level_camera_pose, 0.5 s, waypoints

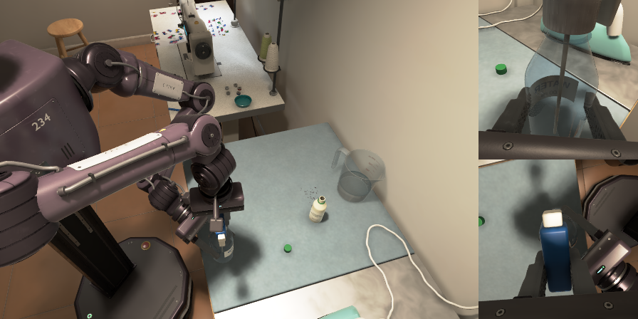R -53 655 355, -1 100 0, -99 -1 -15, 23. L -50 780 352, 78 36 -52, -55 0 -83, 59. Camera 867, -1 77 64, 100 1 0
R487664339499600500401499485023 L487695338578536448445500417059

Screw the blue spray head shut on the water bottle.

R487665339499600500436500577000 L487695338578536448445500417052
